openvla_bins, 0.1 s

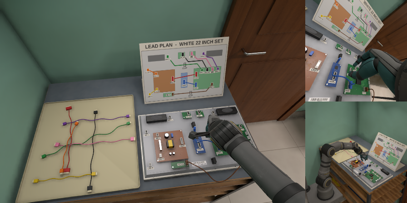R 206 112 670, 0 59 81, 29 -77 56, 9, tips 12 24 105, 13 54 105, 5 36 62. Base. Camera 1601, 0 -59 -81

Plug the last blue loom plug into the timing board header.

133 128 123 128 128 128 28 128 128 128 128 128 128 128 128 128 128 128 128
